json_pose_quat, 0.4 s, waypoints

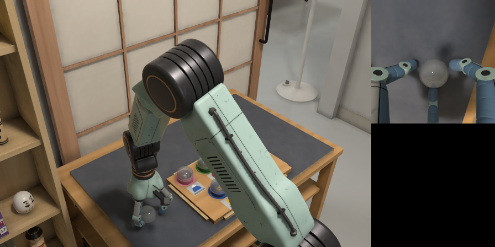R -6 -435 30, 0 0 -100, 87 -50 0, 63, tips 0 -39 146, 34 20 146, -34 20 146. Base. Camera 386 196 861, -52 -62 -58, -76 64 0
{"arm": {"position": [-0.006, -0.435, 0.030], "rotation": [0.000, 0.866, 0.500, -0.003], "gripper": 0.063, "thumb": [0.000, -0.039, 0.146], "index": [0.034, 0.020, 0.146], "middle": [-0.034, 0.020, 0.146]}, "base": [0.000, 0.000, 0.000]}

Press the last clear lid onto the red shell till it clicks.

{"arm": {"rotation": [0.000, 0.870, 0.493, 0.000], "gripper": 0.054, "thumb": [0.000, -0.035, 0.146], "index": [0.030, 0.018, 0.146], "middle": [-0.030, 0.018, 0.146]}}
